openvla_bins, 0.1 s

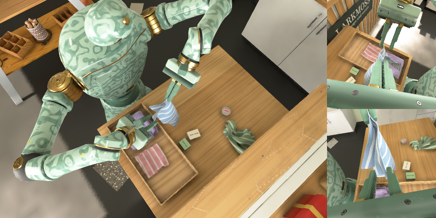R -46 44 708, 55 -32 77, 72 65 -24, 22. L 20 -41 668, -42 77 48, -80 -56 22, 2. Base. Camera 1011, -1 -34 -94

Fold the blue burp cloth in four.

131 128 131 128 129 130 59 128 128 128 128 128 128 2 128 128 128
